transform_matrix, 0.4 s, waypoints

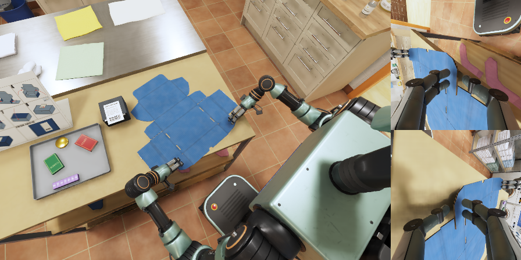R 397 -184 914, 5 71 -70, 4 70 71, 22, tips 0 -20 145, 12 19 147, -12 19 147. L 419 184 911, -2 -71 -71, 4 70 -71, 22, tips 0 20 145, 12 -19 147, -12 -19 147. Base. Camera 223 277 1780, 28 -30 -91, -69 -72 2
right matrix: -0.998 0.038 0.049 0.397 0.062 0.703 0.709 -0.184 -0.008 0.711 -0.703 0.914; gripper: 0.022; thumb: 0.000 -0.020 0.145; index: 0.012 0.019 0.147; middle: -0.012 0.019 0.147
left matrix: -0.999 0.038 -0.022 0.419 0.042 0.705 -0.708 0.184 -0.011 -0.708 -0.706 0.911; gripper: 0.022; thumb: 0.000 0.020 0.145; index: 0.012 -0.019 0.147; middle: -0.012 -0.019 0.147
base: 0.000 0.000 0.000

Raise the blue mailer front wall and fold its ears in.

right matrix: -0.939 0.045 0.340 0.388 0.288 0.643 0.710 -0.167 -0.187 0.765 -0.617 0.916; thumb: 0.000 -0.019 0.146
left matrix: -0.965 0.025 0.261 0.410 -0.183 0.646 -0.741 0.168 -0.187 -0.763 -0.619 0.913; gripper: 0.021; thumb: 0.000 0.020 0.146; index: 0.012 -0.018 0.147
base: 0.000 -0.001 0.000
